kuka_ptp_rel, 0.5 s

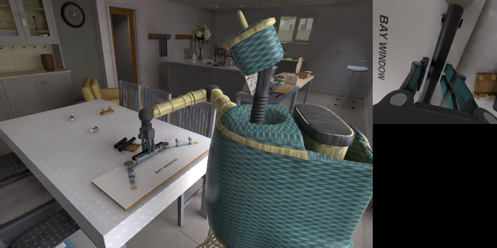R joints 104 69 69 119 91 81 -17, 619 -359 815, -1 1 -100, 92 -40 -1, 39. Torso joints 537. Base. Camera 126 649 1483, 22 -89 -40, -97 -25 2

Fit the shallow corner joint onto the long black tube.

PTP_REL {A1 1.49, A2 0.19, A3 0.50, A4 0.14, A5 1.30, A6 1.44, A7 -0.17}
GRIP(44.0)
